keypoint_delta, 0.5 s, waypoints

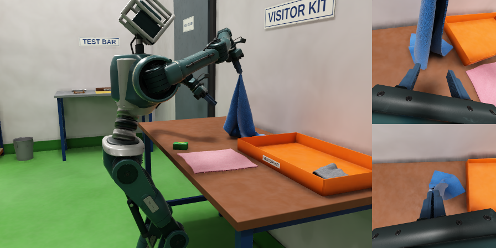R 285 55 1685, 43 86 27, 53 0 -85, 3. L 152 231 1692, 73 67 -14, -19 0 -98, 59. Base. Camera 434, 0 20 98, 100 1 0

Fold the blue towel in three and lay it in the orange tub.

R500501500502500495497500503 L499500500
